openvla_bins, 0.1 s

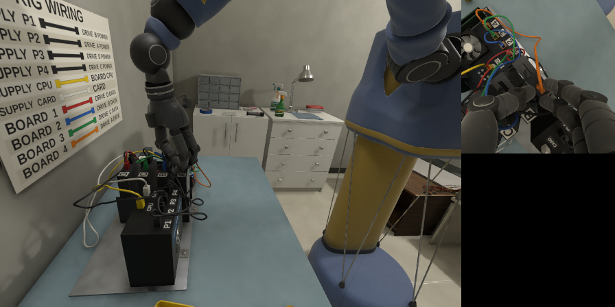R -138 24 553, 9 85 51, 81 24 -54, 8, tips 0 -16 176, 15 17 178, -15 13 176. Base. Camera 1231, 7 -91 -41

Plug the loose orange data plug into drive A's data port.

129 124 124 128 128 128 36 128 127 128 128 128 128 128 128 128 128 128 128
